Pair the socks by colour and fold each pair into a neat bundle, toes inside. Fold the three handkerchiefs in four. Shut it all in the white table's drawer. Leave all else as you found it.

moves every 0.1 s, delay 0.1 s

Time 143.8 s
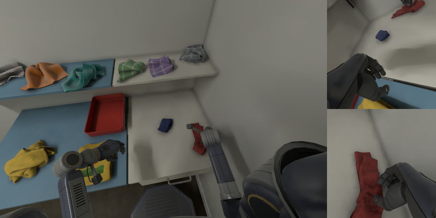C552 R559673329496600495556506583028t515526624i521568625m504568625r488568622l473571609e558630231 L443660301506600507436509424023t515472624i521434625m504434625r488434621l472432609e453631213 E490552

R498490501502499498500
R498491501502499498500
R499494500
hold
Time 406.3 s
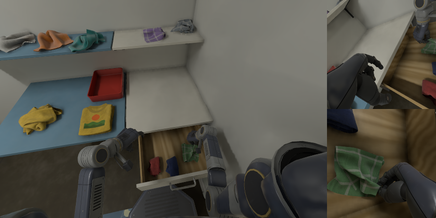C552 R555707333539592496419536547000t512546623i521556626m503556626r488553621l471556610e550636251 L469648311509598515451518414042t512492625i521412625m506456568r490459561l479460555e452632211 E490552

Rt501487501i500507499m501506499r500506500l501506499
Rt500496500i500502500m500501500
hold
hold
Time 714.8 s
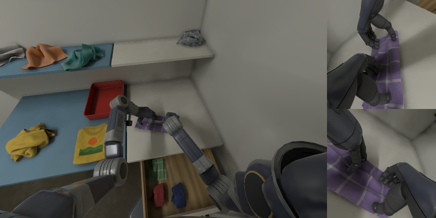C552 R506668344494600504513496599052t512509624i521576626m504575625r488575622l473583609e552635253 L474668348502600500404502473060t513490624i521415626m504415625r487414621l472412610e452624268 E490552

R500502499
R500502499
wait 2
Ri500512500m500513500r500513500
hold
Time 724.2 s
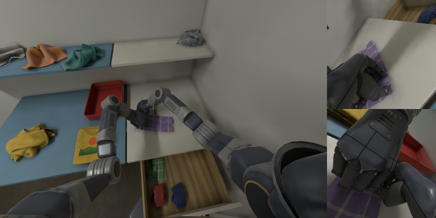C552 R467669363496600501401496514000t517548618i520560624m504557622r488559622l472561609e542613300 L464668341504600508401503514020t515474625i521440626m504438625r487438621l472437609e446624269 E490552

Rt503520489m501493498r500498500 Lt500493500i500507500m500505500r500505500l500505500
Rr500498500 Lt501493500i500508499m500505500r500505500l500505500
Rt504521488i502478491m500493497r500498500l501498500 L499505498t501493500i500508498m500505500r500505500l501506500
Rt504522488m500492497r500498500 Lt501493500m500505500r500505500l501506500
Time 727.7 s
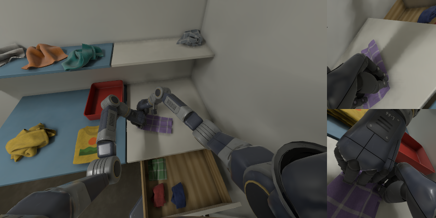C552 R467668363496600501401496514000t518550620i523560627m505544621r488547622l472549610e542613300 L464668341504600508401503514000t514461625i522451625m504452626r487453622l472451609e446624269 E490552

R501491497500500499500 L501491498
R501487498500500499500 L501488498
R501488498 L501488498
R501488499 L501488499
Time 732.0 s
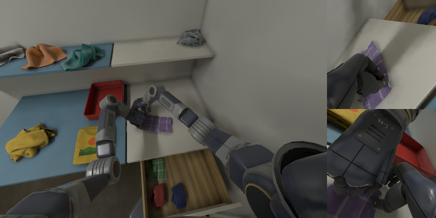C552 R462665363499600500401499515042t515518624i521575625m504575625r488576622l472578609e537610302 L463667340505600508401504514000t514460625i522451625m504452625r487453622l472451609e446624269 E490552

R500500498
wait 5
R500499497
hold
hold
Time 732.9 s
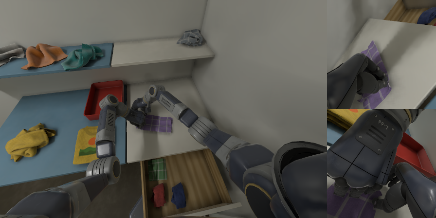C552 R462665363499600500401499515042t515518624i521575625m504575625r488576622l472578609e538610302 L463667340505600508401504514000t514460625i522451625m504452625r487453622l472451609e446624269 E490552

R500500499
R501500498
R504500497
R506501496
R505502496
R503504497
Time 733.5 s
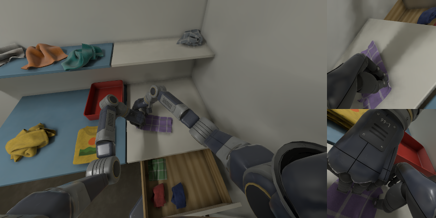C552 R463666362499600500401499515042t515518624i521575625m504575625r488576622l472578609e539611301 L463667340505600508401504514000t514460625i522451625m504452625r487453622l472451609e446624269 E490552

R501506498
R500505498
hold
hold
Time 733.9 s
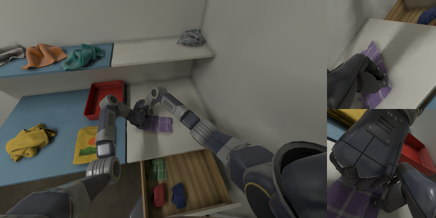C552 R464668362499600500401499515042t515519624i521575625m504575625r488576622l472578609e539612301 L463667340505600508401504514000t514460625i522451625m504452625r487453622l472451609e446624269 E490552

hold
hold
R500501498
R500502498t501500500
R500503498
R500504498
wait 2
R500504498
hold
Rt500500501
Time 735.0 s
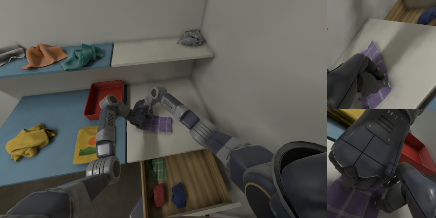C552 R464668362499600500401499515042t515518624i521575625m504575625r488576622l472578609e539612301 L463667341505600508401504514000t514460625i522451625m504452625r487453622l472451609e446624269 E490552

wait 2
Rt500505500i500495500m500495500r500495500l500495500
Rt500506500
Ri500495500m500495500r500495500l500495500
Rt500506500i500495500m500495500r500495500l500495500
R500504497t500507499i500495500m500495500r500495500l500495500
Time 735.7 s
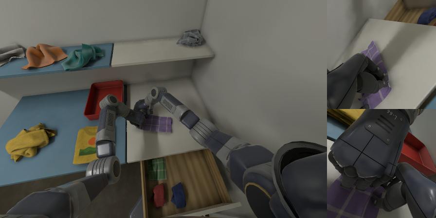C552 R464668362500600500401500515036t515520625i521570625m504571625r488571622l472573609e539612301 L463667341505600508401504514000t514460625i522451625m504452625r487453622l472451609e446624269 E490552

Ri500495500m500495500r500495500l500495500
Rt500507499i500495500m500495500r500495500l500495500
Ri500495500m500495500r500495500l500495500
Ri500495500m500495500r500495500l501494500
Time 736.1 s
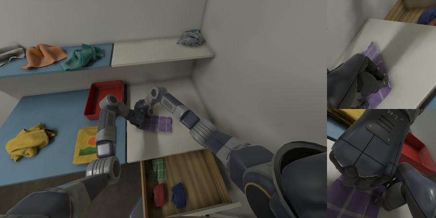C552 R464668362500600500401500515027t515524624i521565625m504565625r488565622l472568609e539612301 L463667341505600508401504514000t514460625i522451625m504452625r487453622l472451609e446624269 E490552

Rt500504500i500495500m500495500r500495500l501494500
R500504498t500505500i500495500m500495500r500495500l500495500
Ri500494500m500495500r500495500l500495500
Rt500506500i500494500m500495500r500495500l500495500
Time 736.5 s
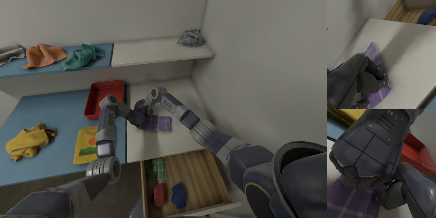C552 R464668362499600500401499515017t515527624i521559626m504558625r488558622l473560609e539612301 L463667341505600508401504514000t514460625i522451625m504452625r487453622l472451609e446624269 E490552

Rt500506500i500494500m500495500r500495500l500495500
Rt500506500i500494500m500495500r500495500l500495500
R500505497t500507500i500494499m500494500r500495500l500494500
Rt500503500i500494499m500494500r500495500
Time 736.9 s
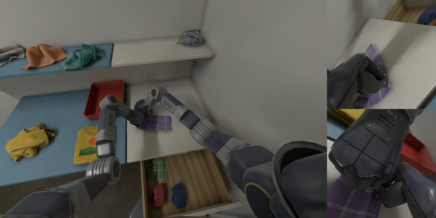C552 R464668362499600500401499515006t515531625i521552626m504552626r488552622l472554609e539612301 L463667341505600508401504514000t514460625i522451625m504452625r487453622l472451609e446624269 E490552

R500505497t501511497i500494498m500497499
Rt503528490i498487494m501493496
R500504497t505541479i497480489m501490493
Rt506543477i495478488m501488493
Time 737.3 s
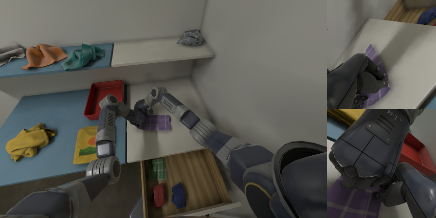C552 R464668362499600500401499515000t515534625i523547625m504549626r488548622l472549609e539612301 L463667341505600508401504514000t514460625i522451625m504452625r487453622l472451609e446624269 E490552

R501504498i493481489
Ri495479488
R502505497i496478488m500487493
hold
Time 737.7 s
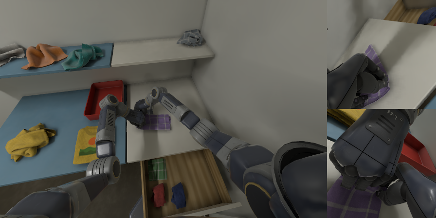C552 R464668362499600500401499515000t514539624i522547625m507550626r488547622l472549609e539612301 L463667341505600508401504514000t514460625i522451625m504452625r487453622l472451609e446624269 E490552

hold
R502504498
R502505498t508539478
R503505498
hold
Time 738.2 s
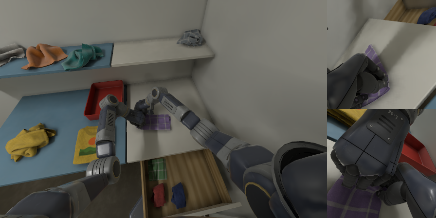C552 R465668362499600500401498515000t513539624i521548625m502548625r488547622l472549609e540612301 L463667341505600508401504514000t514460625i522451625m504452625r487453622l472451609e446624269 E490552

hold
R503505497
hold
hold
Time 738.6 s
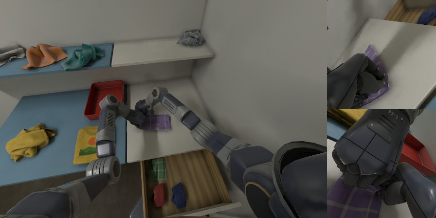C552 R465668362498600500401498515000t513539624i521548625m502548625r488547622l472549609e540613301 L463667341505600508401504514000t514460625i522451625m504452625r487453622l472451609e446624269 E490552

hold
R503505497
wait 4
R502502498 L500498499
R502499498 L500495499
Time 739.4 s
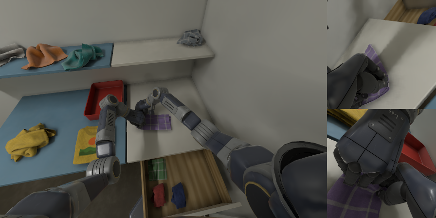C552 R466668362498600500401498515000t513539624i521548625m502548625r488547622l472549609e540613300 L463667341505600508401504514000t514460625i522451625m504452625r487453622l472451609e446624269 E490552

R502495498 L500492499
R502491498 L500490499500500499500
R502488498 L500489499
R501487499500500501500 L500489499
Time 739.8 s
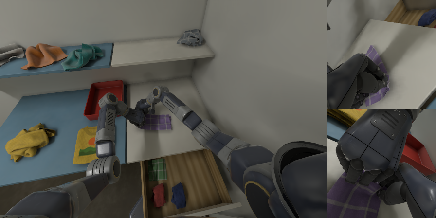C552 R467666362499600500401499515000t513540623i521548625m502548625r488547622l472549609e541613300 L464664340505600508401504514000t514460625i522451625m504452625r487453622l472451609e446623269 E490552

R501488499 L500490498
R501489499 L500490498
R501490499 L500492499
R501492499 L500494499
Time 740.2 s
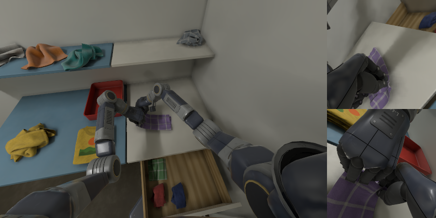C552 R467661362498600500401498515000t513540623i521548625m502548625r488547622l472549609e543613300 L464659340506600508401504514000t514460625i522451625m504452625r487453622l472451609e446623270 E490552

R500496499 L500496499
hold
hold
hold
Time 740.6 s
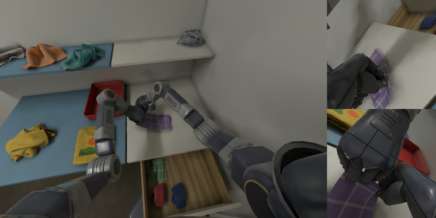C552 R468659362498600500401498515000t513540623i521548625m502548625r488547622l472549609e543612301 L464657341506600508401504514000t514460625i522451625m504452625r487453622l472451609e446623270 E490552

hold
R499501498 L499503498
R499504499 L499505498501500499500
R499507499500499500500 L498507498502500499500
R499507498 L498509499503500500500
R498507498 L498510499503500500500
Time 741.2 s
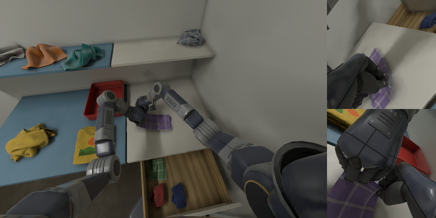C552 R467661362498600500401498514000t513540623i521548625m502548625r488547622l472549609e542612301 L464659340506599509401505514000t514460625i522451625m504452625r487453622l472451609e446623269 E490552

R498508498 L499510498503500499500
R498508499501500501500 L499510498503500499500
R498508499 L498509498503500500500
R499507498 L498508498503500500500
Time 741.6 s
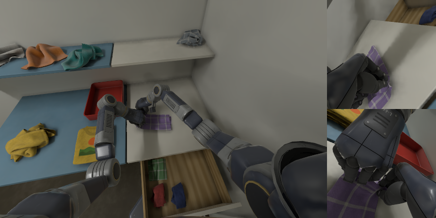C552 R467664362497600500401497514000t513540623i521548625m502548625r488547622l472549609e542613300 L464664341507599513401505514000t514460625i522451625m504452625r487453622l472451609e446625267 E490552

R499504498 L499506498
R499502498
hold
hold
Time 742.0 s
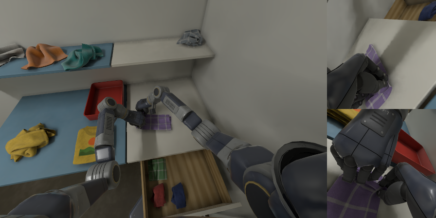C552 R466666362497600501401497514000t513540623i521548625m502548625r488547622l472549609e541613300 L463667340507599516401505514000t514460625i522451625m504452625r487453622l472451609e446626265 E490552

hold
R499499499t508537480
R497498499t505524488i498489494m502496496r499507501l498507501
R496498498t503497499i500511500m501514500r498517502l498517502
R497498498t502476501i500529501m500524501r498528501l499525501
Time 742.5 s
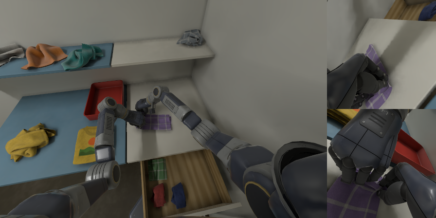C552 R466666362497600500401497514000t512541623i521550625m502550625r487551622l471553610e541613300 L463667340507599516401505514000t514460625i522451625m504452625r487453622l472451609e446626265 E490552

R497498498t504472502i500526500m501523500r500520499l502523499
R496498498i500521500m502516500r502510498
R496498499t500491500i500507499m502509499r502507499l502508498
R497498499m501505500
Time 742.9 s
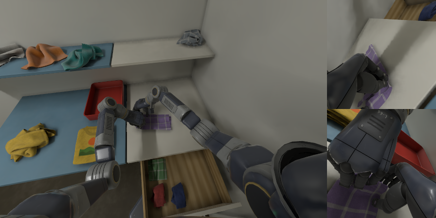C552 R464666362497600500401497514043t515517625i521576625m503574625r487573622l472577610e540612300 L463667340507599516401505514000t514460625i522451625m504452625r487453622l472451609e446626265 E490552

R497498498t500501500
R497498498t500501500
R497498499
R497499499
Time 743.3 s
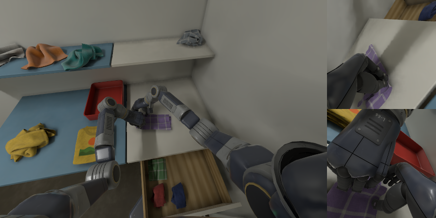C552 R463665362497600500401497514048t515515624i521578625m504578625r488578622l473581609e539612301 L463667340507599516401505514000t514460625i522451625m504452625r487453622l472451609e446626265 E490552

R496499498
R496498498
R497498498
R498499498
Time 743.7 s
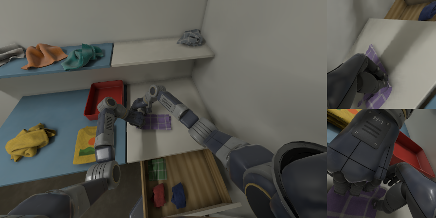C552 R462664362497600500401497514048t515515624i521578625m504578625r488578622l473581609e538611301 L463667340507599516401505514000t514460625i522451625m504452625r487453622l472451609e446626265 E490552

hold
R499499498
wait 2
R500500497t500504500i500496500m500496500r500495500l500495500
R501501496t500505500i500495500m500495500l500494500
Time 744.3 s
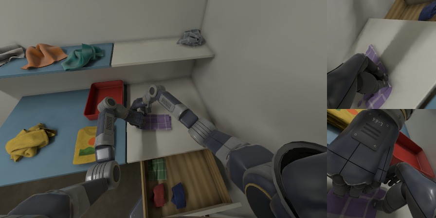C552 R461664362497600501401497514048t515515624i521578625m504578625r488578622l473581609e538611301 L463667340507599516401505514000t514460625i522451625m504452625r487453622l472451609e446626265 E490552

R502503495t500505500m500495500r500495500l500494500
R502504495500500499500t500504500i500496500m500495500r500495500l500495500
R501504496t500504500i500496500
R500504496t500509498i500496499m500498499 L499500499
